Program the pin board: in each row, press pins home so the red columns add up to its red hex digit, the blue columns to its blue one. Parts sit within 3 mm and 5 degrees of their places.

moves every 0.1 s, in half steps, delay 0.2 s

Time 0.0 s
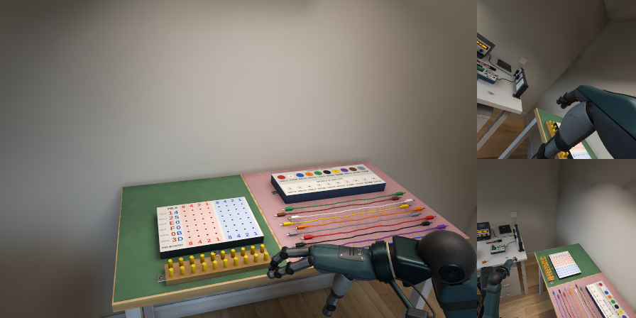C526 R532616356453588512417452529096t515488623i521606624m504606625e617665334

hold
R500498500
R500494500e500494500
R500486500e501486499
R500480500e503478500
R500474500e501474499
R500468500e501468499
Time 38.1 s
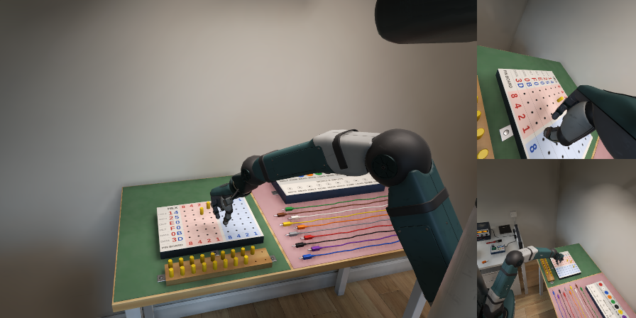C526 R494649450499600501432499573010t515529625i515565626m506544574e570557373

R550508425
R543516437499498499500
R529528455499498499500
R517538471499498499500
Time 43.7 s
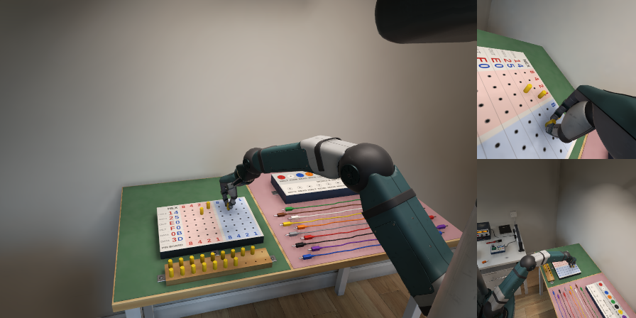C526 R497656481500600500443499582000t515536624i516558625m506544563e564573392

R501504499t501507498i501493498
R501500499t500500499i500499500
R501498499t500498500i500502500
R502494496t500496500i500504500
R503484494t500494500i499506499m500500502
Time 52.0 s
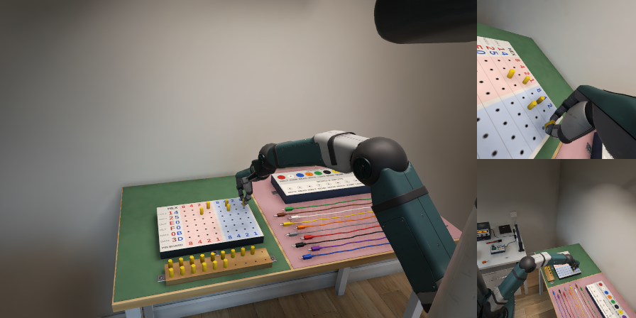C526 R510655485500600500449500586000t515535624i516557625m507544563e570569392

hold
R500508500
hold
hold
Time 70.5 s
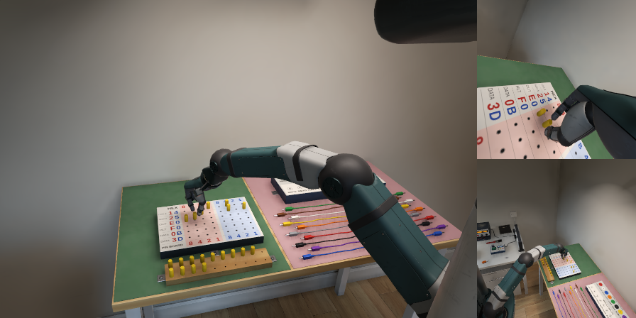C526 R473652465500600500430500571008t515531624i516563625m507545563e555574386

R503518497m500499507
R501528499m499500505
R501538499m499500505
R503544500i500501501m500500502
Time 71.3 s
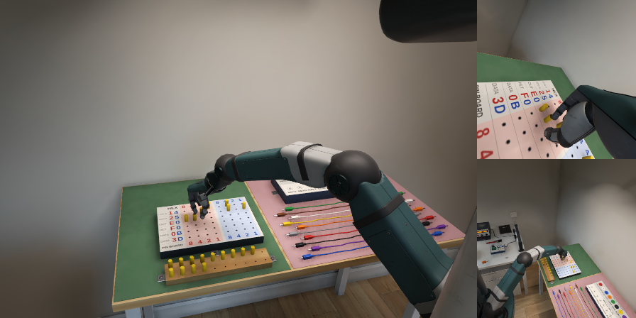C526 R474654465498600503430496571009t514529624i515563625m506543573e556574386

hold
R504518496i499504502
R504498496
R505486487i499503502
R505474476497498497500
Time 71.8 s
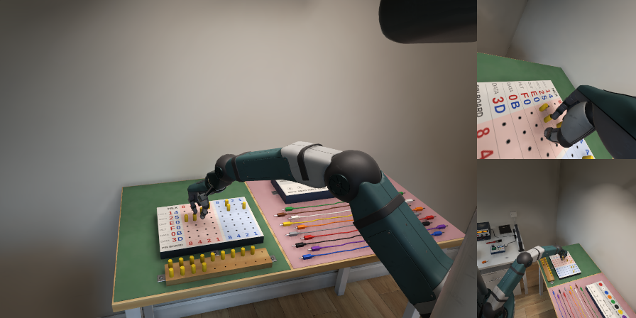C526 R474654464499600502430498572010t514529624i515565625m506543574e556573386

R508474458499496499500i500498500
R511486444500494500500i501497499
R513494428500492500500
R515498416500492500500i500499499
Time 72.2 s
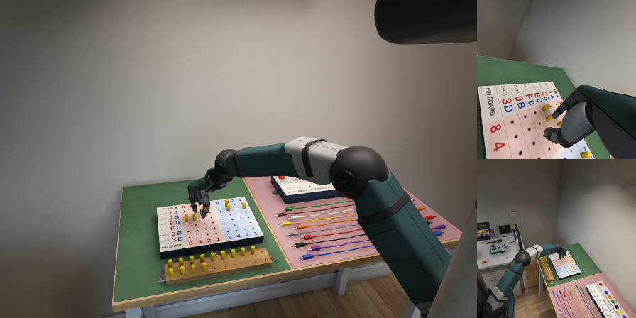C526 R476650457500600500429500570011t514529624i515567627m506543574e559567380

R516500413499492499500
R514500411499490499500
R514500411499490499500
R516500413500490500500
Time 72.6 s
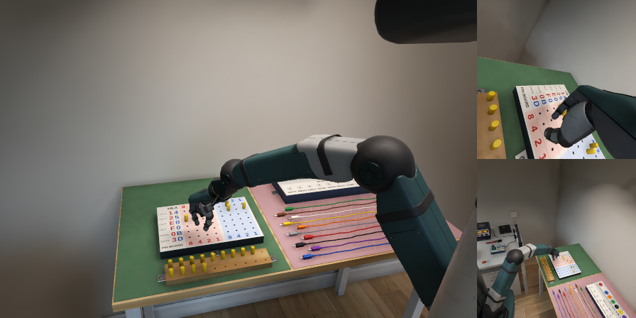C526 R479649440500600500424500565010t514529624i515565625m506543574e565558370

R514508423500490500500
R509516435499492499500
R505530452499494499500
R504538469499496499500
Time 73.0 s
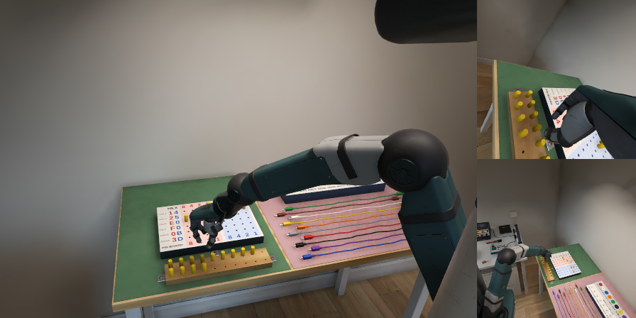C526 R482651422499600501419499559010t514529624i515565625m506543574e570553362

R501536483
R499528493
R499516499
R500508500
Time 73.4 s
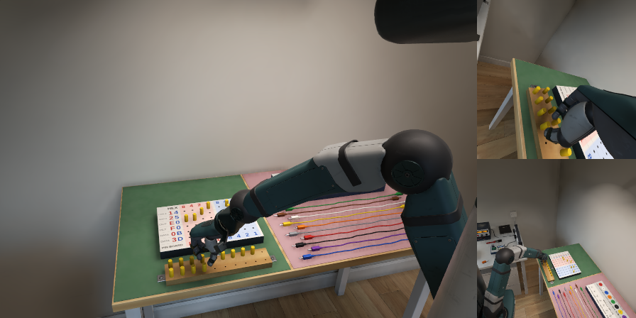C526 R483658416500600500418500557010t514529624i515565625m506543574e568554362

hold
hold
hold
hold
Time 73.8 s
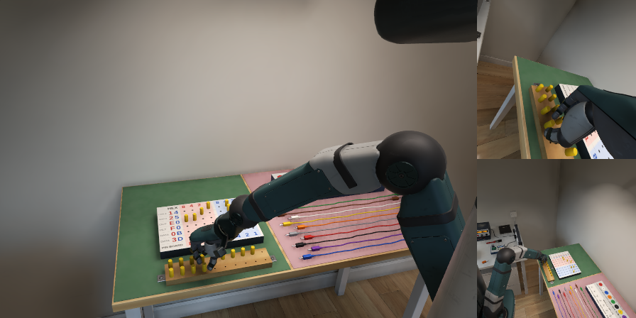C526 R483660416500600500418500557010t514529624i515565625m506543574e567554363

hold
R501502501t500503500i500495500
R500504503
Rt501503501i501495500
R500502500t501503501i501495500
R501500499t501503500i501495500
R500496500t500505500i500495500
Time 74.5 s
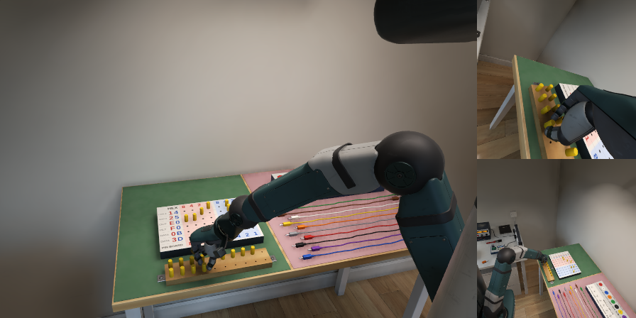C526 R483660417500600500418500557005t515532624i516560625m506543574e567555363

R500490500t500502499i500498499
R500482500t501507498i501493497m500500499
R501470499t501512496i502488495m500500497
R501460501t501515495i502486495
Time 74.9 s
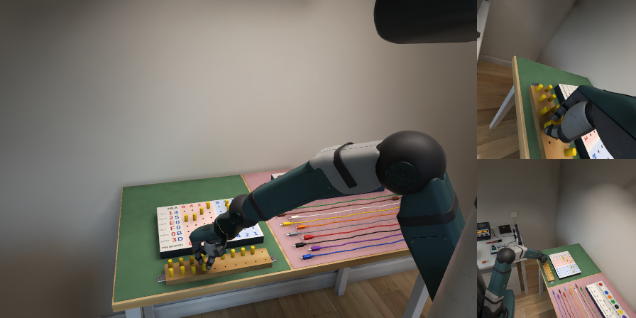C526 R483658417500600500418500557002t515534624i516557625m506543574e568554362

R498456513m500500497
R496460525500504500500m500500497
R495470545500506500500m500500497
R493478563500508500500m500500497
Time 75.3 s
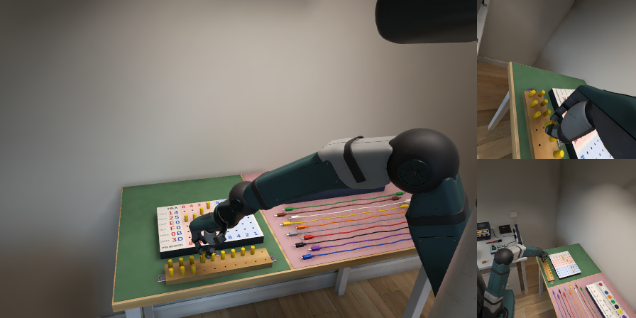C526 R483650418500600500418500558000t515535624i516556625m506544571e570553361

R490490582500512500500
R488496591500512500500m500500497
R490500596501512501500
R491500597501512501500
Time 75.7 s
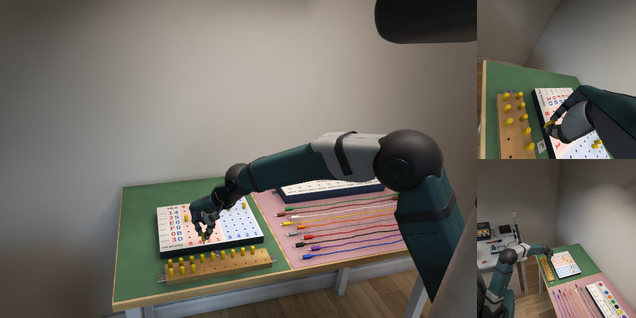C526 R481646433500600500423501564000t515535624i516556625m506544568e568555366

R492500596501512501500m500500497
R491502594501510501500
R493506585500508500500
R494510570500506500500m500501499
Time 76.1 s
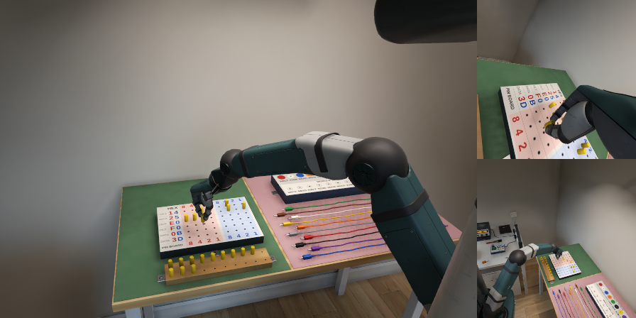C526 R478646456500600500429500571000t515535624i516556625m506544564e561566380

R496518552501504501500
R497526532501504501500
R501522516501502501500
R503514506
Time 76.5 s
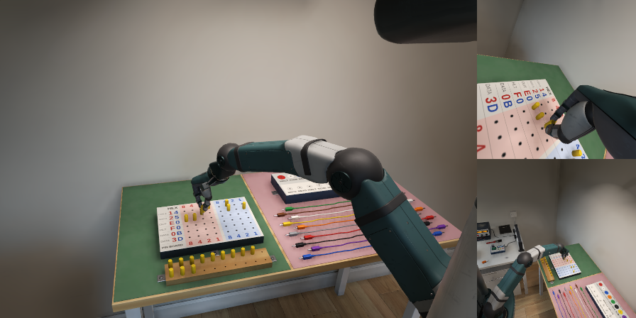C526 R477650467500600499432501573001t515535624i516556625m506545563e557573386

R503508500
hold
R500500500
hold
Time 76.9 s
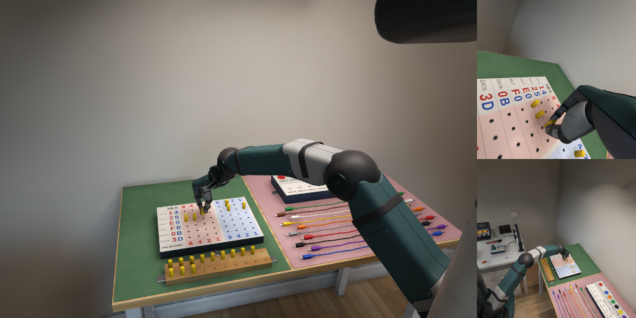C526 R477653469500600500432500574001t515535624i516556625m506545563e557575388

hold
R499504501
R497508503
R499512501
R501516499
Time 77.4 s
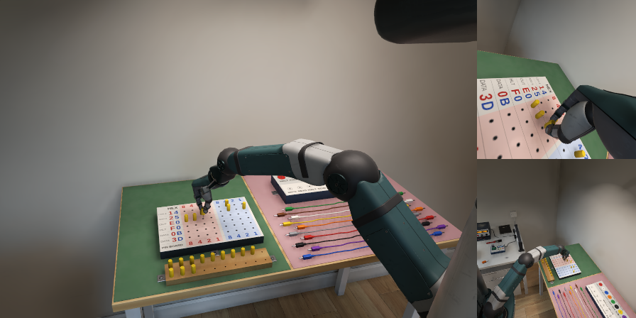C526 R477653469500600500432500574001t515535624i516556625m506545563e556575388

R501516499
R501516499
R501514499
hold
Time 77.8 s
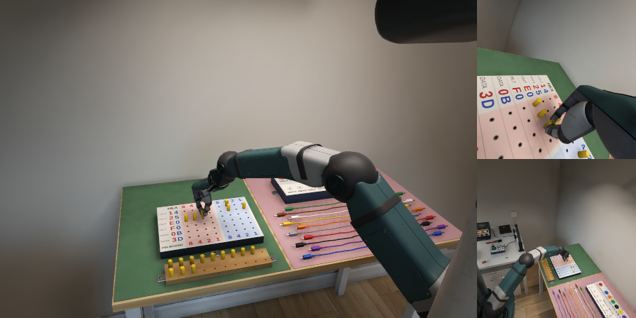C526 R477655469500600500432500574001t515535624i516556625m506545563e556576388

hold
R501502499t501507498i501493497
R501500499t500501500i500499500
R501496499t500498500i500502500
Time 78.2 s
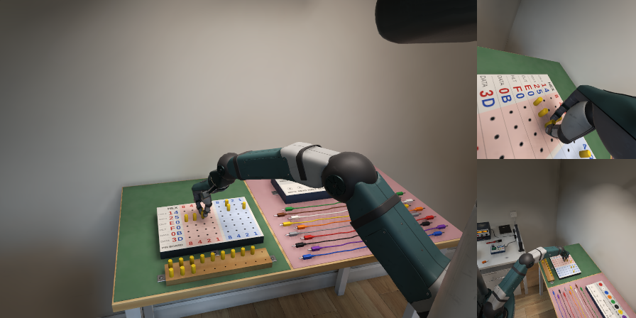C526 R477656469500600500432500574001t515535624i516557625m506545563e556576388

R501492499t500496500i500504500
R503484497t500494500i499507500m500500502
R506478495i499507499m500500504
R513480491t500498500i499504500m500499504
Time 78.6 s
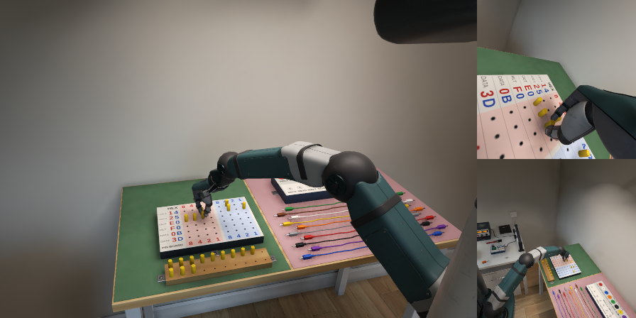C526 R477655469500600500432500574005t515532624i516560626m506545563e556575388

R518486487i500501500m500499507
R515496489m500500504
R509508495m500501504
R504520499m500500502
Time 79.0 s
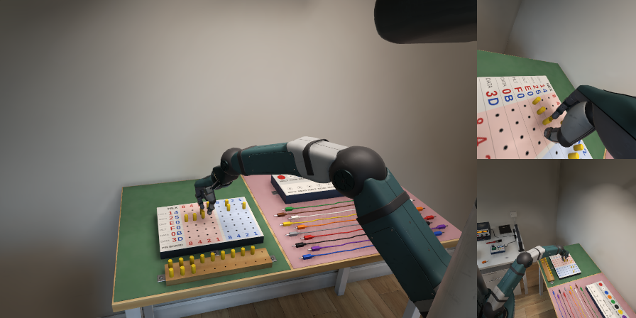C526 R480652466500600500432500574010t515529624i515566626m507544570e559571386

R501528499m500500502
R503538497m500500502
R503544497
R504538496m500500502
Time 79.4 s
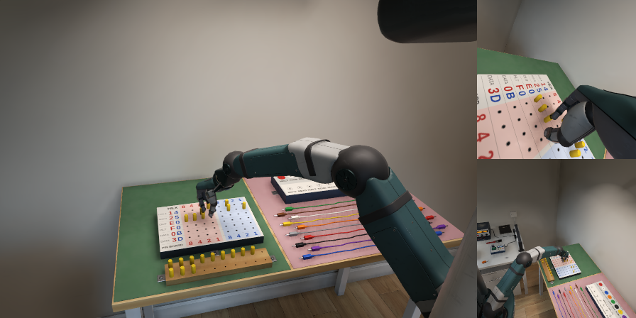C526 R480654466499600502433498574009t515529624i515563625m507544572e559571386

hold
hold
R503518497
R504498496i499502502
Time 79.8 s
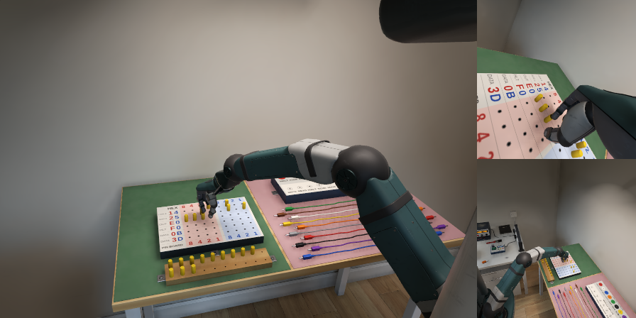C526 R480654466497600503433496574010t515529624i515563624m507544574e559571386

R502484487
R498474474497498497500
R495476456499494499500i500499499
R496486439500492500500
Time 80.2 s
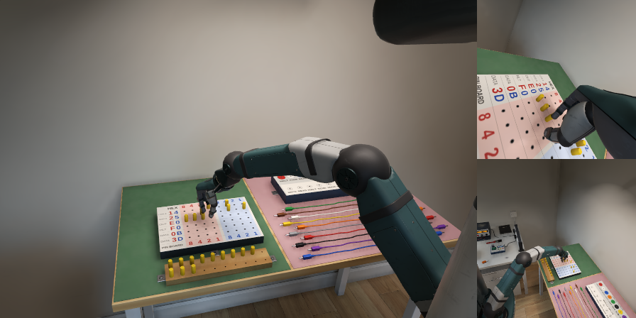C526 R481652464500600500432500574011t515529624i515566626m507544574e559570385

R494494422500490500500
R492498410500488500500
R490500406499486499500
R492498405499486499500
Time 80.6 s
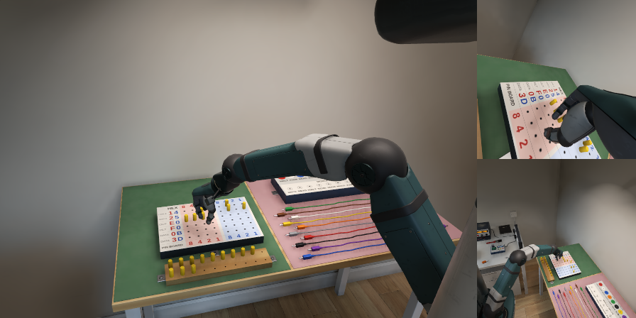C526 R479650447500600501427499568010t515529624i515565625m507544574e563562375

R490498406500486500500
R490502406500486500500
R490508415499486499500
R491516430499488499500
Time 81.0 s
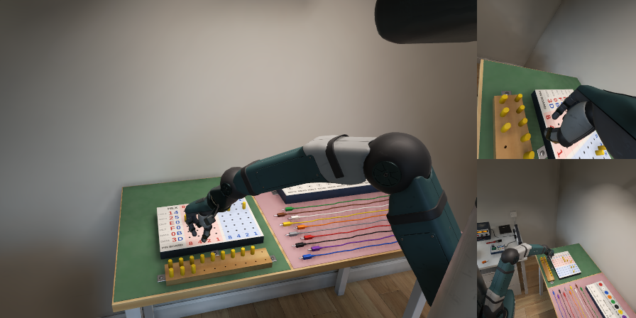C526 R478650427500600501420499559010t515529624i515565625m507544574e566556366

R494530449
R496538466499496501500
R497536481
R499528493
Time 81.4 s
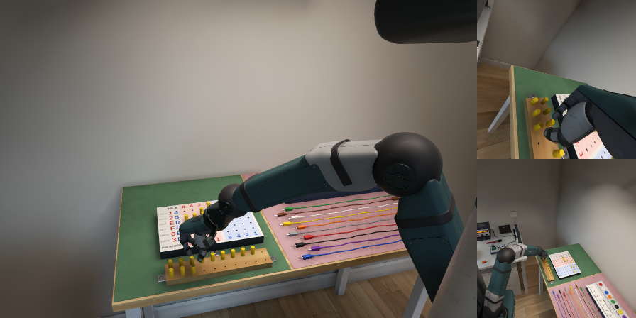C526 R476654416500600500416500555010t515529624i515565625m507544574e566555363

R499516499
hold
R500502500
hold
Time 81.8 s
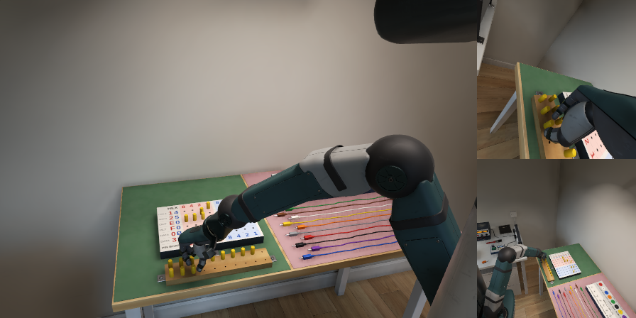C526 R476659414500600500416500554010t515529624i515565625m507544574e564556363

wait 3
R500502500t501504500i501495500
R500504500
Rt500504500
Rt500504500i500495500
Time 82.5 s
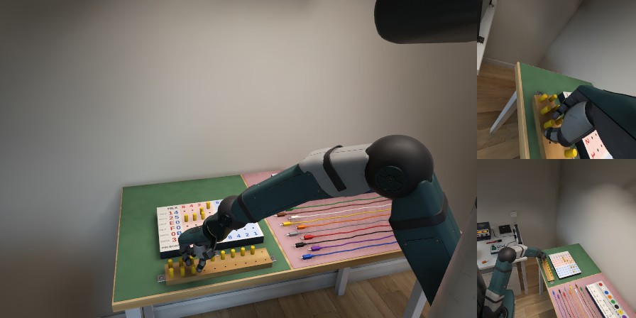C526 R476660414500600500416500554007t515531624i515562625m507544574e563557363

Ri500495500
R500496500t500504500i500495500
R500490500t500503499i500496498
R500484500t501508497i502492496m500499497
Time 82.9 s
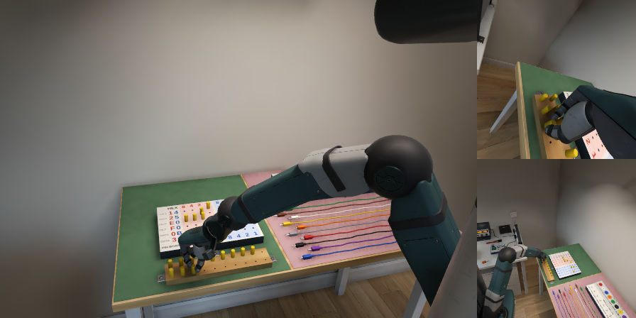C526 R476660414500600500416500554002t515534624i516558626m507544574e563556363

R500470500t501513495i502487494
R501460501t501514495m500500497
R498456513i502488496m500500497
R493460528500502500500m500500497
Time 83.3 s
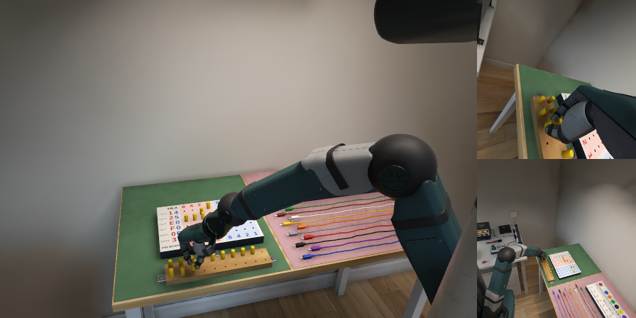C526 R476656414500600500416500554000t515535624i516557625m507543572e565555362

R489470548500506500500m500500497
R485480567500510500500i502487495m500500497
R480488585500510500500
R477498597500512500500t502512496m500500497
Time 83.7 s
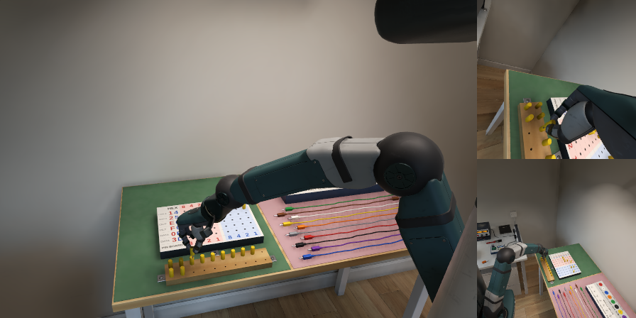C526 R474647422500600500418500557000t515536624i516557625m507544569e565556365

R478500601500512500500
R480502600500510500500m500500497
R481506590501508501500
R484512574501508501500
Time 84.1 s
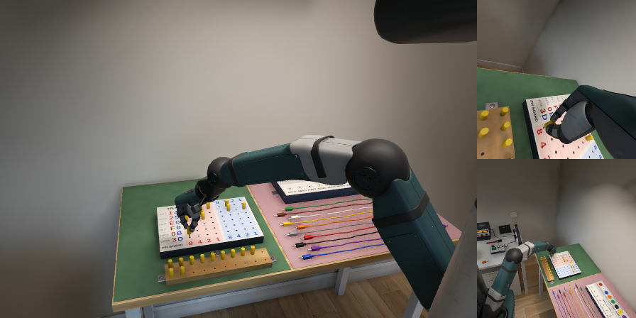C526 R469646443501600499423501564000t515536624i516557625m507544566e557566376

R489518553m500501498
R494524535501502501500
R498522518501502501500
R500516506
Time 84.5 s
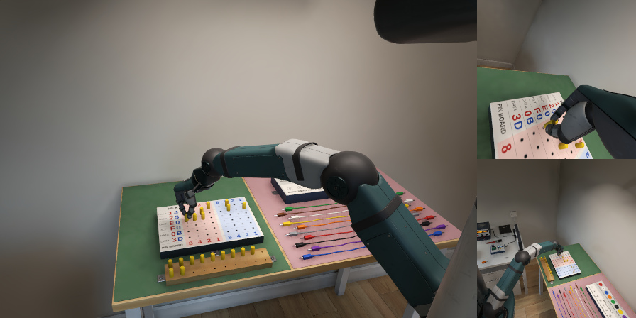C526 R466649456500600499426501567000t515536624i516557625m507544564e553573383

hold
hold
hold
hold
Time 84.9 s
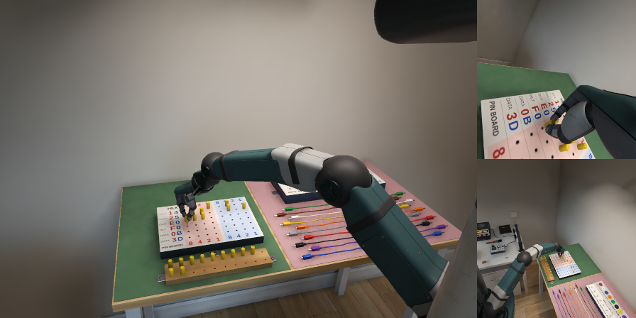C526 R466653459500600500426500568000t515536624i516557625m507545562e552576384

R501504501
R501510501
R500514500
R500516500
R501516499
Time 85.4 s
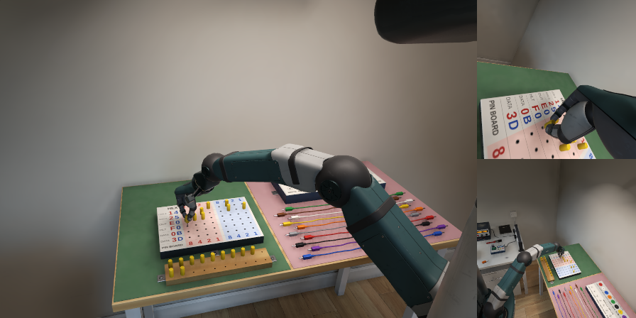C526 R466654459500600500426500568000t515536624i516557625m507545562e552576385

R503518497
R501516499
hold
R501508499
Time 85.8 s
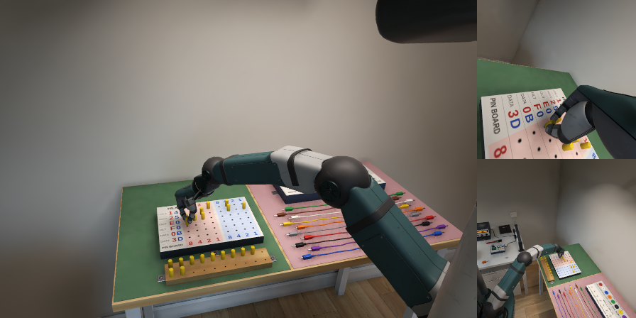C526 R466656459499600500426499568000t515536624i516557625m507545562e552577385

hold
hold
R501504499t501506498i501494498
R501500499t501500500i500499500
R501496499t500498500i500502500
